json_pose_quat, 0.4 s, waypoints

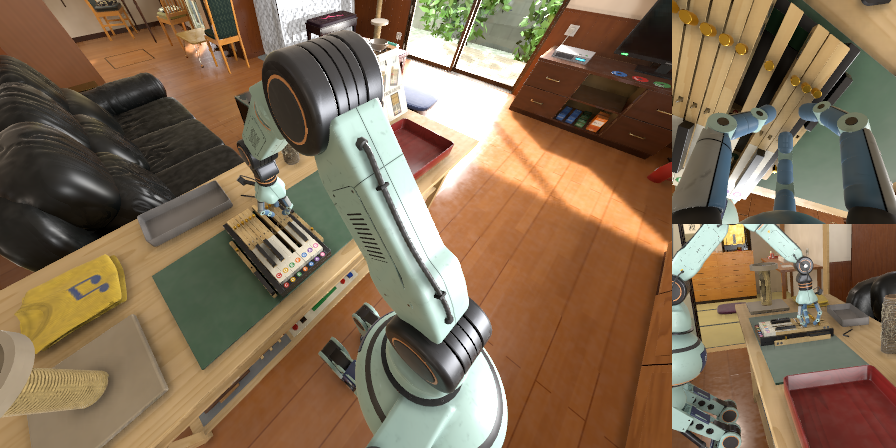R 508 -30 78, 7 0 -100, 1 -100 0, 31, tips 0 -18 147, 21 14 146, -21 14 147. Base. Camera 28 159 673, 41 -40 -82, -70 -71 0
{"arm": {"position": [0.508, -0.030, 0.078], "rotation": [0.002, 0.999, 0.003, 0.034], "gripper": 0.031, "thumb": [0.000, -0.018, 0.147], "index": [0.021, 0.014, 0.146], "middle": [-0.021, 0.014, 0.147]}, "base": [0.000, 0.000, 0.000]}

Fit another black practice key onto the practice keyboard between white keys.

{"arm": {"position": [0.508, -0.030, 0.077], "gripper": 0.032, "index": [0.023, 0.014, 0.147], "middle": [-0.023, 0.014, 0.147]}}
